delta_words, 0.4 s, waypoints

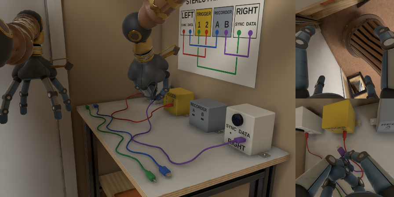R 24 233 883, 19 82 54, -27 57 -77, 0, tips 0 19 151, 10 1 179, 0 -24 109, -10 1 179. L -354 266 805, 6 99 -15, 77 -14 -62, 195, tips 0 110 179, 110 0 179, 0 -110 179, -110 0 179. Base. Camera 1127, 0 26 96, 100 0 0

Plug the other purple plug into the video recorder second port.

R right 28 down 5 near 46 cw 16t500504495i487501492m500498504r513499492 B500500500
